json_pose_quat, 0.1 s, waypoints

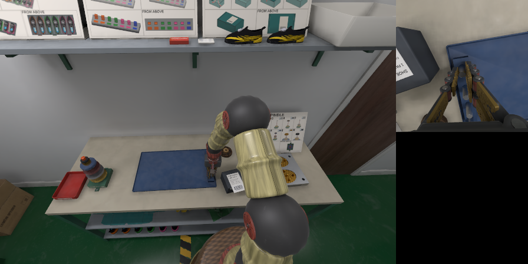R 508 -62 59, -1 0 -100, 35 94 0, 17. Base. Camera 55 167 950, 67 -21 -71, -30 -95 0
{"arm": {"position": [0.508, -0.062, 0.059], "rotation": [0.004, -0.179, -0.984, -0.001], "gripper": 0.017}, "base": [0.000, 0.000, 0.000]}

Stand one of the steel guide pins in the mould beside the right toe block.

{"arm": {"position": [0.509, -0.062, 0.060], "rotation": [0.000, -0.176, -0.984, -0.004], "gripper": 0.009}, "base": [0.001, 0.000, 0.000]}
